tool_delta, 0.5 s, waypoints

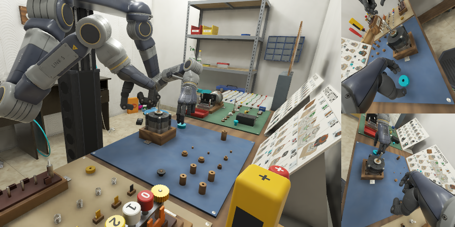R -79 179 547, 0 100 0, 92 0 38, 23, tips 16 21 106, 17 74 108, 6 44 74, -10 40 66, -21 39 60. L 69 287 812, 1 100 5, 22 -5 97, 52, tips 15 -13 125, 24 -80 126, 7 -80 126, -10 -40 66, -21 -39 59. Base. Camera 332, 2 32 95, 100 -6 0

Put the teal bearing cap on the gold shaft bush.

R500500500500500500501t500500500i500501499m500500500r500500500l500500499 L500499526500500500499t500500500i500500500m500500500r500500500l500500500 B500500500
